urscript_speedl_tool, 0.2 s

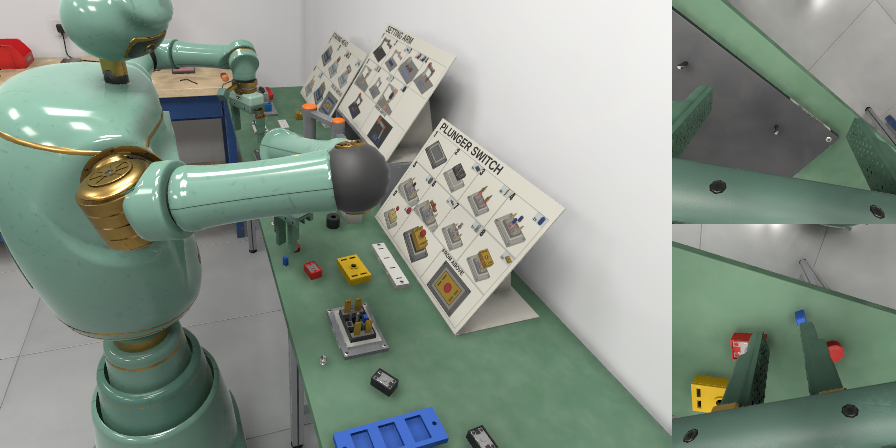R -81 561 760, 0 100 -1, -72 1 69, 27. L -233 511 1228, 1 100 0, -69 0 73, 110. Base. Camera 1537, 2 56 83, 100 -4 0

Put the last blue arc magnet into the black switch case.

speedl(in_tool([-0.003, 0.062, 0.064, 0.00, 0.00, -0.33]), a=5) # right
rq_move(193) # right
speedl(in_tool([0.000, 0.000, 0.000, 0.00, 0.00, 0.00]), a=5) # left
rq_move(0) # left
set_base([0.000, 0.000, 0.00])
